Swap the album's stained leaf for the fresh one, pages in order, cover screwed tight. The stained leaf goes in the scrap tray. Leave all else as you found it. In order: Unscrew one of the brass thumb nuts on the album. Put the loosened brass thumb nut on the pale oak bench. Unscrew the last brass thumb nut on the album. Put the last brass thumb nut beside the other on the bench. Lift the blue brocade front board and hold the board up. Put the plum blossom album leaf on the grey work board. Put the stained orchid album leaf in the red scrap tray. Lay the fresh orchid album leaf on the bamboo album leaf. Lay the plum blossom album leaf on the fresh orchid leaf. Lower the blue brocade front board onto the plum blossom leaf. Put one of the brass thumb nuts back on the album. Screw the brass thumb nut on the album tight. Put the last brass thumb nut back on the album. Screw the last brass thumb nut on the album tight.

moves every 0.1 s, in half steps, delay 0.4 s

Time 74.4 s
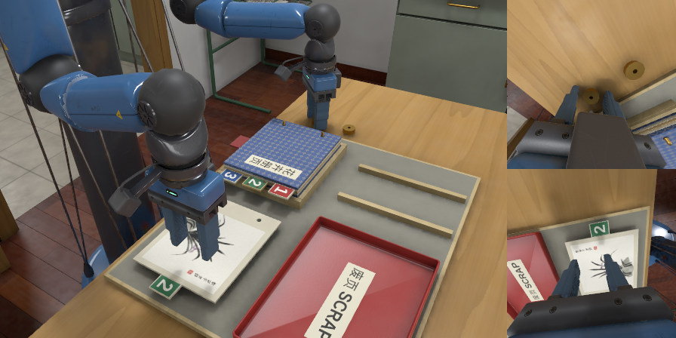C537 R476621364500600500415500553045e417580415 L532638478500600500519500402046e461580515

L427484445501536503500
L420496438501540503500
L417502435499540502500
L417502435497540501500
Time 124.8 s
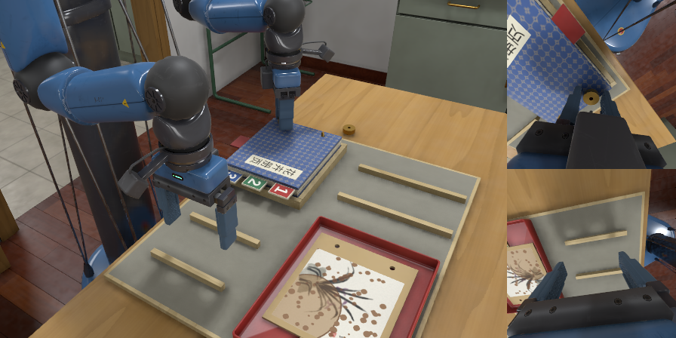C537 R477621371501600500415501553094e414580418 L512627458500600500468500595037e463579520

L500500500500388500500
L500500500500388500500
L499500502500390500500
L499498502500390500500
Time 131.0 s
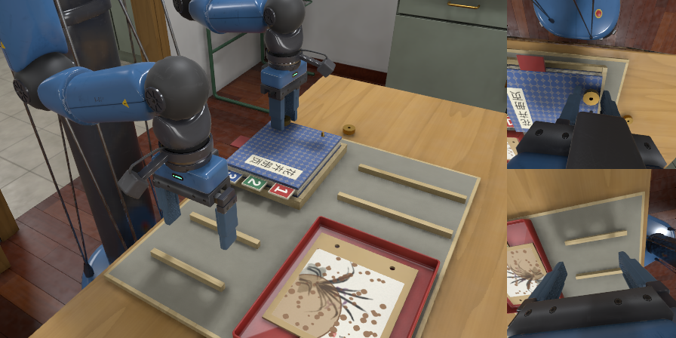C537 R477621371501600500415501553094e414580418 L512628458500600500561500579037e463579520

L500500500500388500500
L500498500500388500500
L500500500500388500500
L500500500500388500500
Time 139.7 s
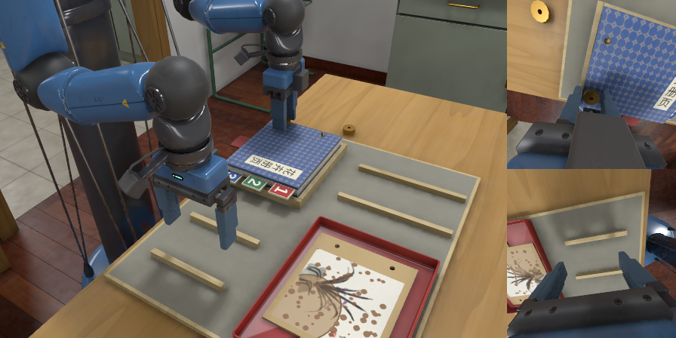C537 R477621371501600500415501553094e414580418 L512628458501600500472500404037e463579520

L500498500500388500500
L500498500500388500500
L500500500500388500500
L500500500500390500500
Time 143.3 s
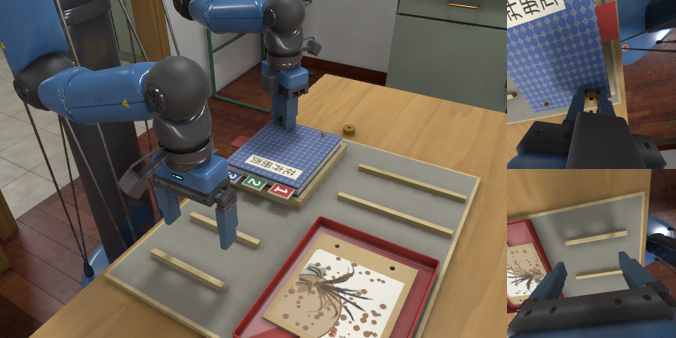C537 R477621371501600500415501553094e414580418 L512628458500600500464500593025e463579520

L500498500500586500500
L500498500501542498500
hold
L500498500500502500500
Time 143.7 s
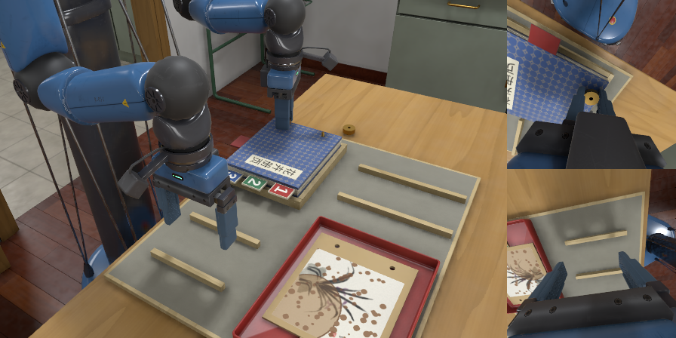C537 R477621371501600500415501553094e414580418 L512628458500600500545500589025e463579520

hold
hold
L500498500500500500512
hold
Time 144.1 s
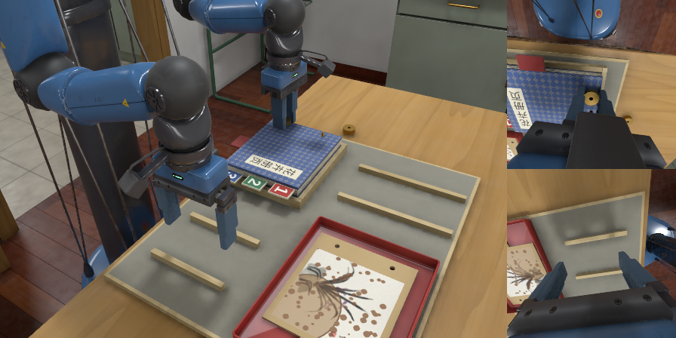C537 R477621371501600500415501553094e414580418 L512628458500600500561500579025e463579520

hold
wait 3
L498500499500474500500
L498500499500428500500
L499500502500396500500
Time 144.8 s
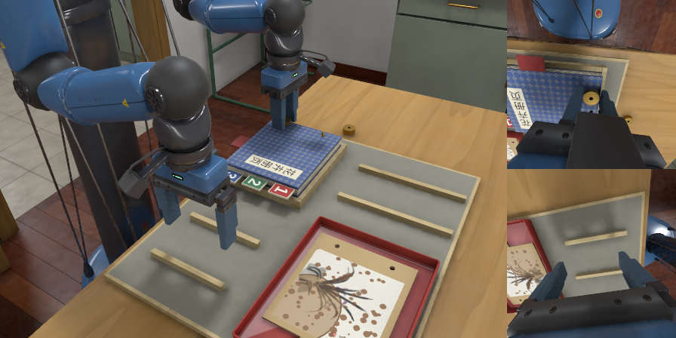C537 R477621371501600500415501553094e414580418 L512628458500600500561500579037e463579520

L499500502500386500500
L500500500500384500500
L500500500500384500500
L500500500500384500500
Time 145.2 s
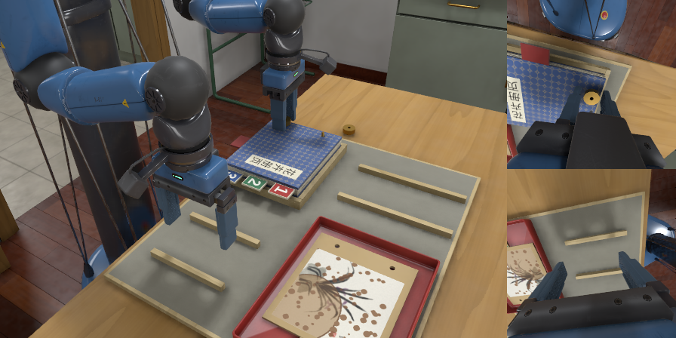C537 R477621371501600500415501553094e414580418 L512628458500600500530500595037e463579520

L500500500500384500500
L500500500500386500500
L500500500500386500500
L500498500500384500500
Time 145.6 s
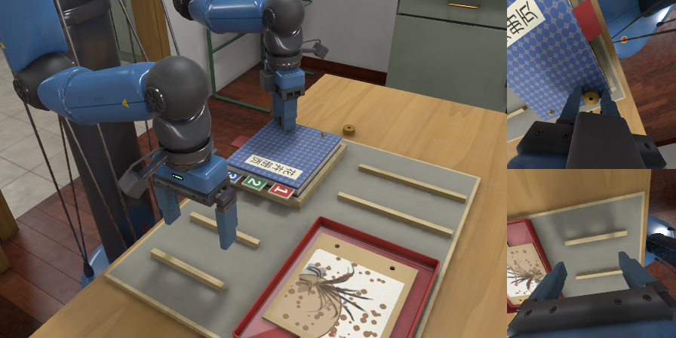C537 R477621371501600500415501553094e414580418 L512628458500600500446500584037e463579520

L500498500500384500500
L500500500498386499500
L500500500498386499500
L500500500500384500500
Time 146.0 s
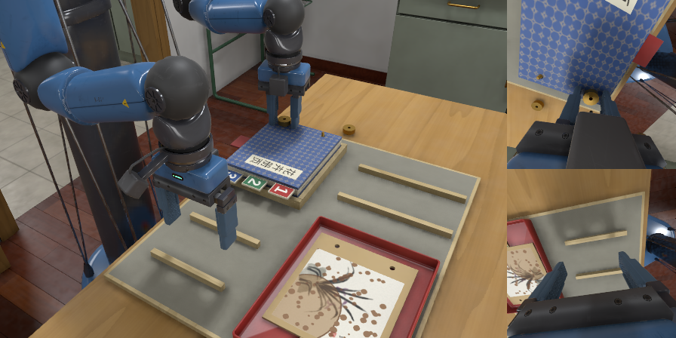C537 R477621371501600500415501553094e414580418 L512628458500600500401500513037e463579520

L500500500499384502500
L500500500500384500500
L500498500500384500500
L500498500500412500463
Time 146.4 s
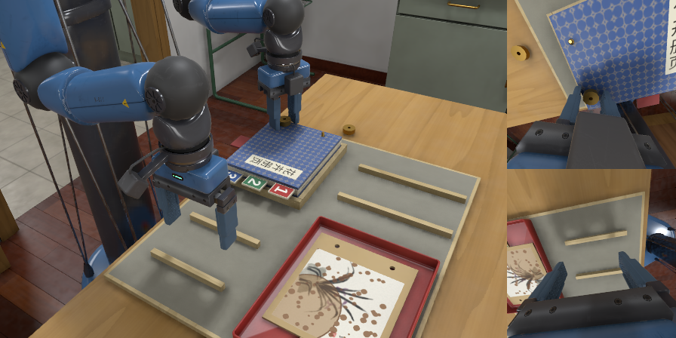C537 R477621371501600500415501553094e414580418 L512628458501600500426500432037e463579520

L500500500500458500500
hold
hold
hold
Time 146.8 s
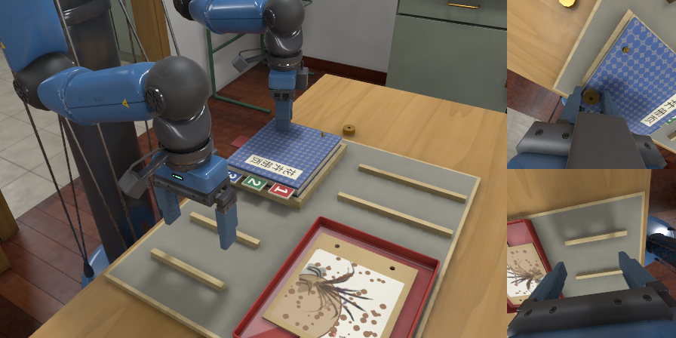C537 R477621371501600500415501553094e414580418 L512628458500600500503500400037e463579520

hold
L500498500498524499500
L500498500500566500500
L500498500500596500500
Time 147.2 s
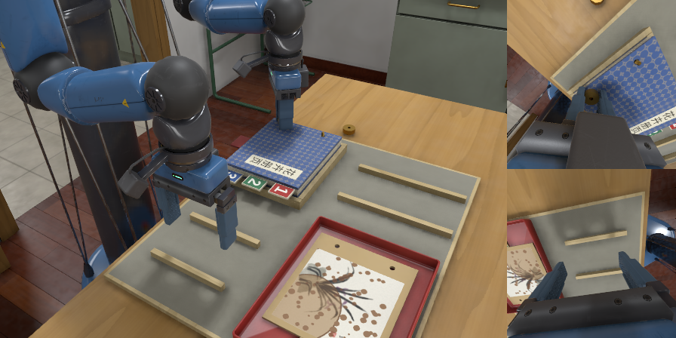C537 R477621371501600500415501553094e414580418 L512628458500600501513501401025e463579520

L500498500500606500500
L500498500500606500500
L500498500500606500500
L500498500500606500500
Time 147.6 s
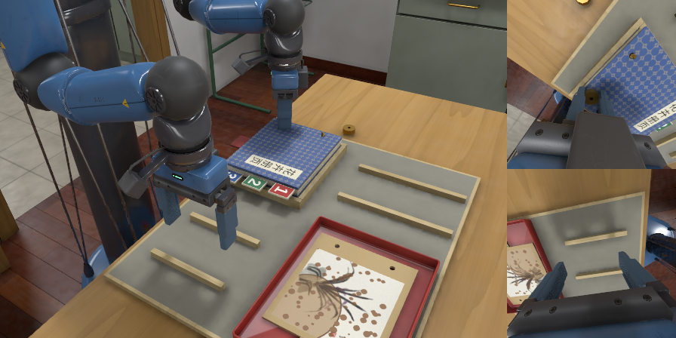C537 R477621371501600500415501553094e414580418 L512628458500600500480500402025e463579520

L500498500500608500500
L498498499500608500500
L498498499500606500500
L500498500500606500500
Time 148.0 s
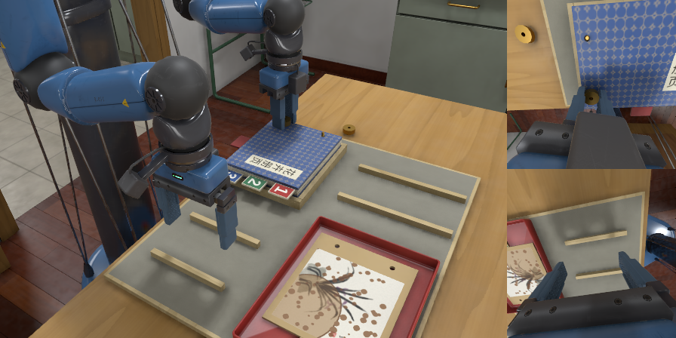C537 R477621371501600500415501553094e414580418 L512628458500600500416500446025e463579520

L500498500500606500500
L500498500500606500500
L500498500501608498500
L498498499501608498500
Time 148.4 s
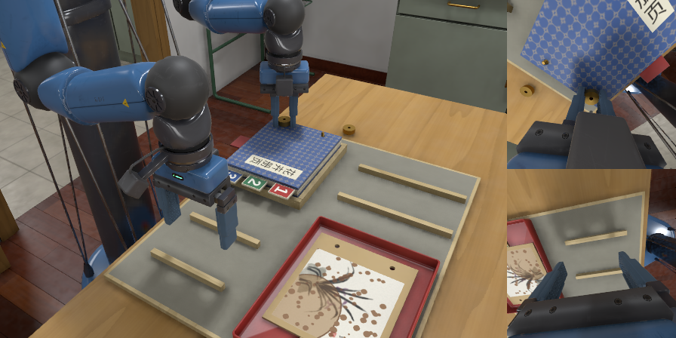C537 R477621372501600500415501553094e414580418 L512628458500600500403500524025e463579520

L498498499501608498500
L499498502500584500500
L499498502500540500500
hold
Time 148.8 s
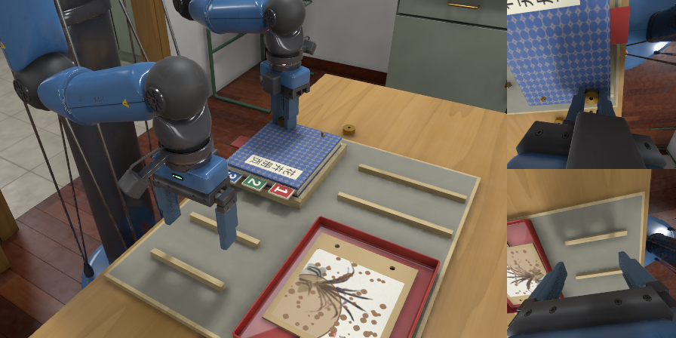C537 R477621371501600500415501553094e414580418 L512628458500600500450500587025e463579520

hold
L497498501500504500519
hold
hold
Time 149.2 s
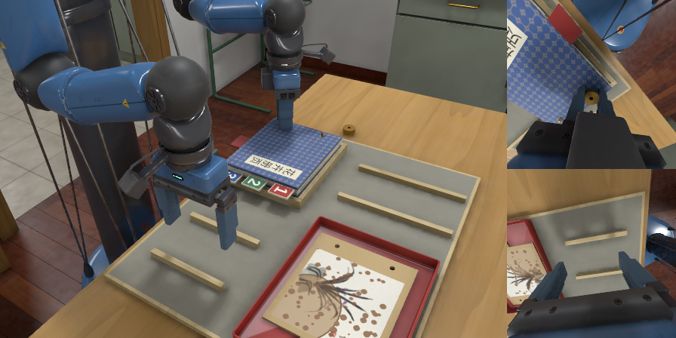C537 R477621371501600500415501553094e414580418 L512628458500600500494500600025e463579520

hold
L500500500
hold
hold
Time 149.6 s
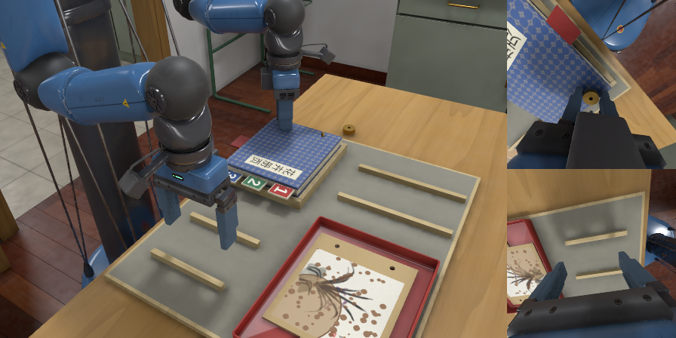C537 R477621371501600500415501553094e414580418 L512628458500600500495500600044e463579520

hold
hold
L500486500500482500500
L502472501500460500500
L518468504500434500500
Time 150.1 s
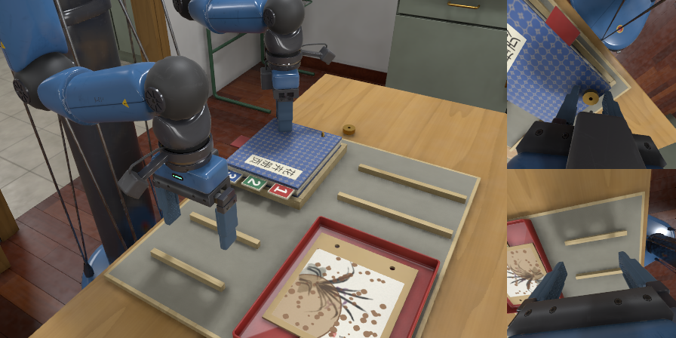C537 R477621371501600500415501553094e414580418 L512628458500600500496500600044e463579520

L535472509500412500500
L555484514500402500500
L568496517500400500500
L572502518500400500500
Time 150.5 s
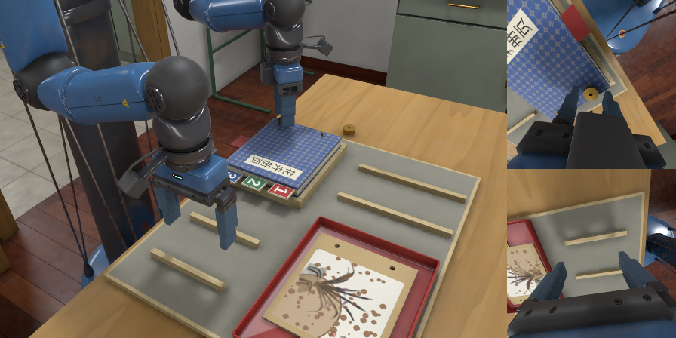C537 R477621371501600500415501553094e414580418 L514623458500600500467501595044e463580519

L572502518500400500500
L572502518500400500500
L572502518500402500500
L566506518500402500500
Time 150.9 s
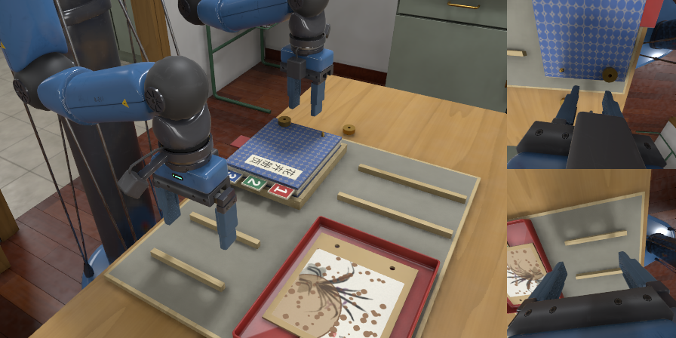C537 R477621371501600500415501553094e414580418 L527622462500600500412500547044e468580513

L558512515500400500500
L541530511500400500500
L523548506501406498500
L509546503501426498500
